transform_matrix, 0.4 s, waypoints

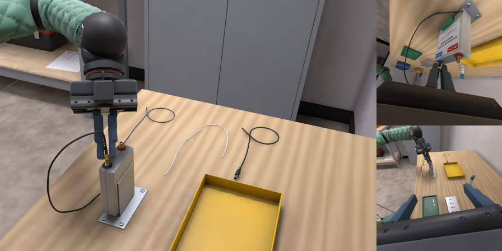R 618 -123 297, 19 87 -46, 97 -11 21, 110. L 629 290 138, 28 -65 -71, 92 40 0, 8. Camera 877 -197 553, -18 81 -55, 97 25 6
right matrix: -0.132 0.972 0.194 0.618 0.489 -0.107 0.866 -0.123 0.862 0.209 -0.461 0.297; gripper: 0.110
left matrix: -0.284 0.916 0.284 0.629 0.649 0.402 -0.646 0.290 -0.705 0.001 -0.709 0.138; gripper: 0.008

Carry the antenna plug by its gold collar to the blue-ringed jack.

right matrix: -0.132 0.972 0.195 0.618 0.488 -0.107 0.866 -0.123 0.863 0.210 -0.460 0.296
left matrix: -0.290 0.912 0.289 0.629 0.646 0.410 -0.644 0.290 -0.706 0.000 -0.708 0.133; gripper: 0.000
